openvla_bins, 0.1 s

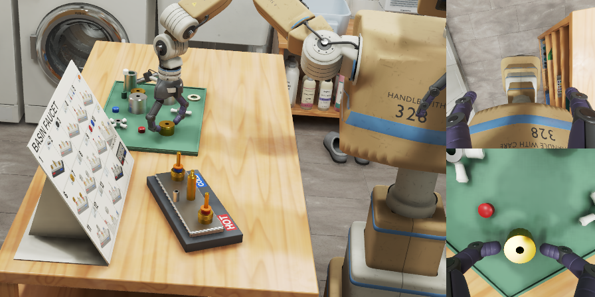R -150 -56 1987, -8 87 48, 66 -31 68, 51, tips 0 -34 132, 0 33 132. L 469 -66 1480, -7 87 49, -99 -13 8, 126, tips 0 75 146, 0 -74 147. Base. Camera 1810, 8 -87 -48

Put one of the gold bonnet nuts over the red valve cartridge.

128 128 128 128 128 128 103 128 128 128 128 128 128 128 128 128 128 128 128 255 128 128 128 128 128 128 128 128 128
